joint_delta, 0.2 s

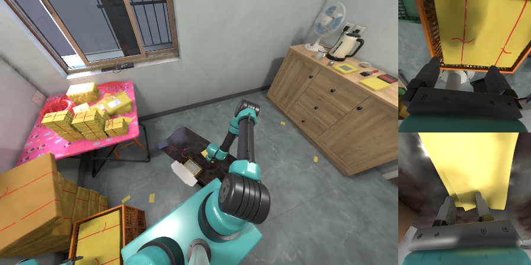R joints 50 75 116 -153 30 101, 364 -403 433, 0 -1 -100, 6 -100 1, 41. L joints 56 49 121 58 -13 -46, 227 528 607, 0 0 -100, 93 -36 0, 94. Camera 30 -42 1492, 48 -34 -81, -58 -82 0

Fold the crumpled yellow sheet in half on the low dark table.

R500505496499501501494
